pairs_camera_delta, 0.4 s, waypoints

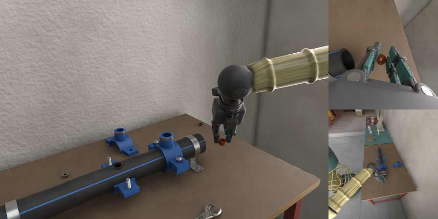R 184 76 804, 4 62 78, 100 -4 -1, 26. Camera 453, -4 -93 -37

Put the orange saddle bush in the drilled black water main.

position x=-89 y=-56 z=-100 rotation rx=-1.4 ry=-10.3 rz=-4.3 grip=-1
